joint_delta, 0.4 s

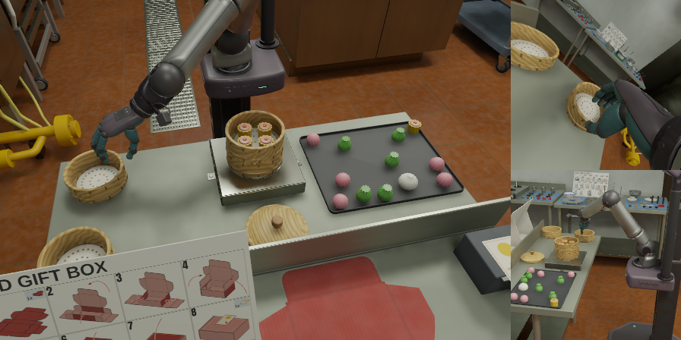R joints -9 37 -52 96 -24 26 71, 503 -366 96, 4 -24 -97, 18 -95 24, 41, tips 15 18 124, 22 75 125, 4 75 125, -12 75 122, -27 77 109. Torso joints 536. Base. Camera 1258 -170 775, -68 14 -72, 21 98 0

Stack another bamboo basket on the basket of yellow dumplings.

R496528498511504475521491t500505500i499495500m500495500r500495500l500494500 B500500500
